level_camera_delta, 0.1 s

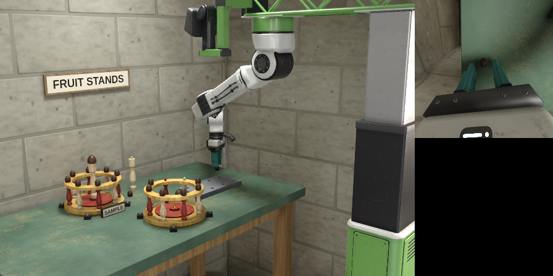R 36 591 2159, 0 100 0, -40 0 -92, 38. Base. Camera 625, 0 21 98, 100 1 0

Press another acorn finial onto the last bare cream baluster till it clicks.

R501518500500500500462 B500500500
